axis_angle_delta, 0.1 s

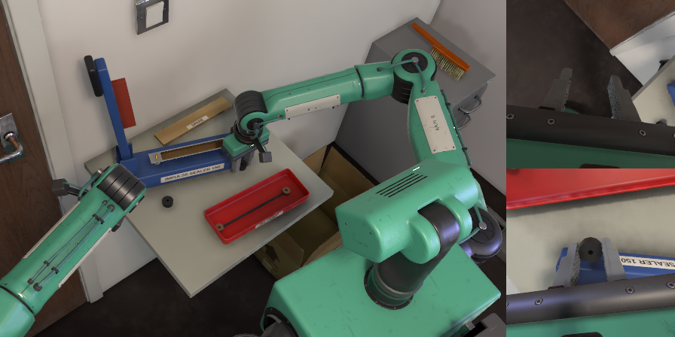R 575 -88 61, 1 -1 -100, -9 100 -1, 27. L 511 344 177, 30 29 -91, 69 -72 -1, 46. Base. Camera -94 466 1216, 45 -40 -80, -53 -84 12

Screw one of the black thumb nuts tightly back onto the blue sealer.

right position: 1.6 -0.2 4.2; rotation: -0.03 0.12 0.99 3.1; gripper: 0.0
left position: 0.0 0.0 0.0
base: 0.0 0.0 0.0
